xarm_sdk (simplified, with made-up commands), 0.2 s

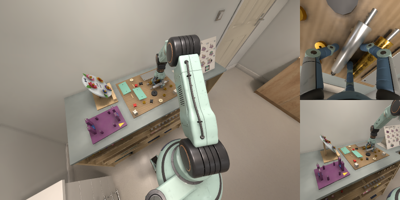R 559 -197 25, 0 0 -100, 100 4 0, 60, tips 0 -40 146, 32 18 147, -32 19 146. Base. Camera 33 176 691, 50 -27 -82, -47 -88 0
arm.set_servo_cartesian([559.0, -197.4, 24.9, 179.7, 0.2, 92.6])
arm.set_gripper_position(360)
arm.move_thumb(0.0, -39.6, 146.3)
arm.move_index(32.2, 18.4, 146.6)
arm.move_middle(-32.4, 18.7, 146.5)
base.move(0.0, 0.0, 0.0)

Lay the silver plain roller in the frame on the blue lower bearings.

arm.set_servo_cartesian([559.0, -197.5, 24.9, 179.7, 0.2, 92.6])
arm.set_gripper_position(275)
arm.move_thumb(0.0, -29.6, 147.3)
arm.move_index(26.2, 15.4, 147.6)
arm.move_middle(-26.5, 15.7, 147.5)
